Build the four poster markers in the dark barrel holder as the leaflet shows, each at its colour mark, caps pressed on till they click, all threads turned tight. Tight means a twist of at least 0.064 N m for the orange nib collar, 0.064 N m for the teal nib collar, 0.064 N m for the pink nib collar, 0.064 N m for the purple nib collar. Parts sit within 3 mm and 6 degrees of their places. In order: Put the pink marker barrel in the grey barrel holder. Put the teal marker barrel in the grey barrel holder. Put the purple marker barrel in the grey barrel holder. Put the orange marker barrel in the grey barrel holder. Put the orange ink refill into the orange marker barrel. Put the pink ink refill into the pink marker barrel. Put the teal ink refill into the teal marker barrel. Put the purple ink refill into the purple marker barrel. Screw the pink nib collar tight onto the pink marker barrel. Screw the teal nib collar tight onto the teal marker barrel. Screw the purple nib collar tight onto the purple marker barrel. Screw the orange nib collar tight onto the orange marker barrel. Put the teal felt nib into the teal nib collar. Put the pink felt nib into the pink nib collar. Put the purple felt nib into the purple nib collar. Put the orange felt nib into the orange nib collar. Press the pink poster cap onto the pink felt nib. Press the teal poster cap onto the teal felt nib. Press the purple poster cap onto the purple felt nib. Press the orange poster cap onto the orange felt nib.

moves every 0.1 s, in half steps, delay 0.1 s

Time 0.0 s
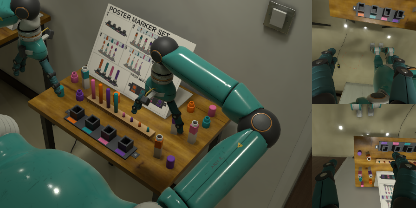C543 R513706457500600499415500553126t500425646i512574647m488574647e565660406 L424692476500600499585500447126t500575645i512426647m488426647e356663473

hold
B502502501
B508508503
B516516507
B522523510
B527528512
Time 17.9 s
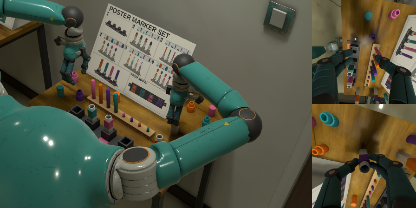C543 R533751503500600500465500406021t500481645i512519646m488519647e569691439 L440730534500600499553501585051t500535645i512467647m488466647e369662522

Rt500514495i500490497 L443484601501488501500e476508493
Rm500489496 L443482601503486500500e484506496
L443482601503484500500e493506499
L447490591501488501500
L454500581501492501500
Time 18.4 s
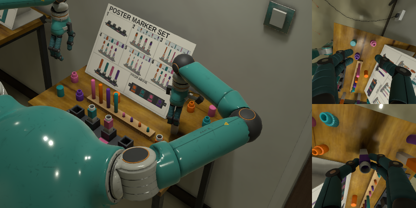C543 R533751503500600500465500406019t500483645i512518646m488518647e569691439 L424725561500600499541501591051t500535645i512467647m488466647e362664520

L464506563
L475508543501498501500
L488504521
hold
hold
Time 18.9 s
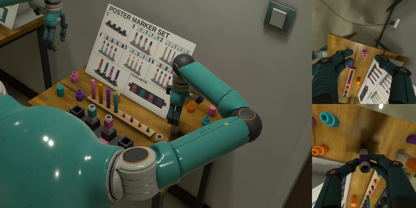C543 R533751503500600500465500406019t500483645i512518646m488518647e569691439 L417727574500600499538501592051t500535645i512467647m488466647e364666522

L500500500
R500498500
R496480496500502500500
R486460492500504500500
R459454476499510501500
R433456460499514501500e493474507
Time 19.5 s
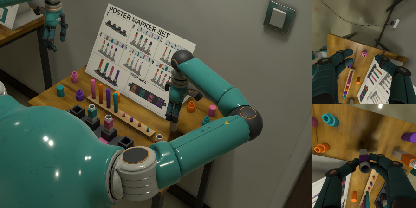C543 R530746502500600500462500407019t500483645i512518646m488518647e569689439 L417727574500600500538500592051t500535645i512467647m488466647e364666522

R417462450497516503500e490470510
R409468447497516503500
R406474447497520503500
R409480450497522503500
R416492460496520504500
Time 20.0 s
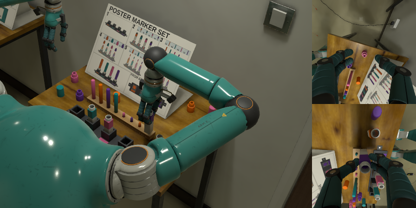C543 R506736488498600498447498415019t500483645i512518646m488518647e566683443 L417727574500600500538501592051t500535645i512467647m488466647e364666522

R428506468497516503500
R446514478
R462514485499502501500
R480508492
hold
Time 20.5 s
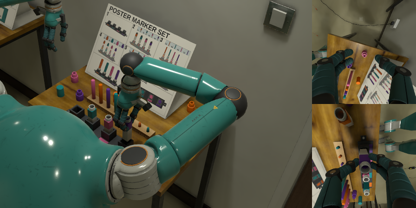C543 R490738481497600497440496420019t500483645i512518646m488518647e559683451 L417727574500600500538501592051t500535645i512467647m488466647e364666522

hold
hold
R500504500
R500508500
R500510500501498501500e503500497
R500510500
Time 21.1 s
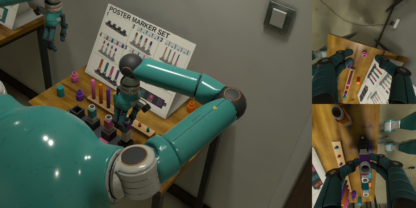C543 R490739481496600497439495421019t500483645i512518646m488518647e559684452 L417727574500600500538500592051t500535645i512467647m488466647e364666522

R500510500
R500512500
R500512500
R500510500
R499510499t500512496i500490496
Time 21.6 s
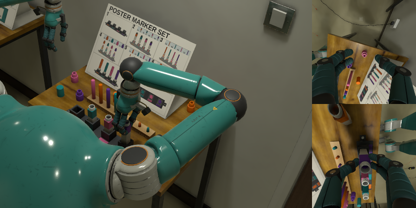C543 R490742481496600497440495420019t500483645i512518646m488518647e560685451 L417727574500600500538500592051t500535645i512467647m488466647e364666522

R500512500
R500512500
R500510500
R500510500
R500512500
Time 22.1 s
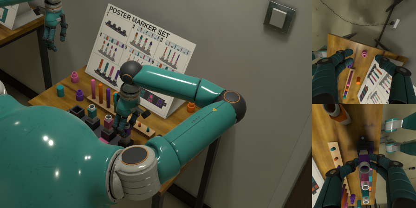C543 R490745481496600497440495420019t500482646i512518646m488518646e560687452 L417727574500600500538500592051t500535645i512467647m488466647e364666522

R500512500
R500510500
R500510500
R500512500
R500512500
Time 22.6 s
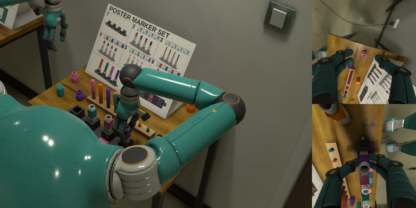C543 R490748481496600497440495420019t500482646i512518646m488518646e560689452 L417727574500600500538500592051t500535645i512467647m488466647e364666522

hold
R500500500
hold
hold
hold
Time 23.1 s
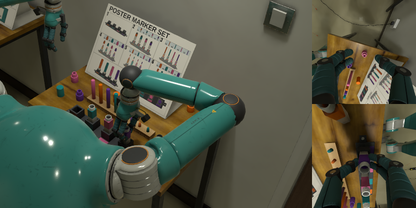C543 R490749481496600498440496420019t500482646i512518646m488518646e560689452 L417727574500600500538500592051t500535645i512467647m488466647e364666522

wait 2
R501500499t500510497i500493498m500492498
R501498499t500503499i500498499m500497499
Rt500499500i500501500m500501500
R500496500t500498500i500502500m500502500
R500482500t500497500i500503500m500503500
